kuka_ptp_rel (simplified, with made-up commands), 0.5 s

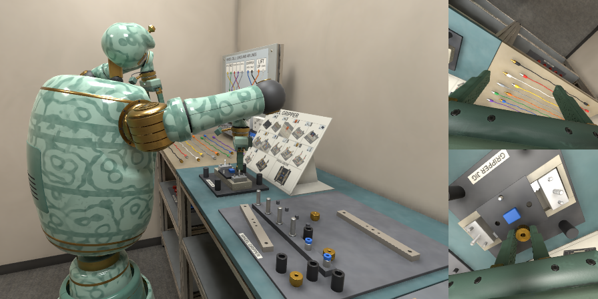R joints 117 26 -111 98 -104 90 -101, 511 -110 68, 0 0 -100, 62 79 0, 24. L joints 156 69 -107 127 158 -123 101, 378 298 273, 21 0 -98, -1 100 0, 110. Torso joints 251. Base. Camera -214 -864 388, 63 74 -24, 76 -65 0

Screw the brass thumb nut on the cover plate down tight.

R: PTP_REL {A1 -2.60, A2 0.74, A3 3.70, A4 0.10, A5 -4.09, A6 3.59, A7 55.15}
R: GRIP(0.3)
SET_base({forward 0.2, left 0.2, turn_left 0.04})
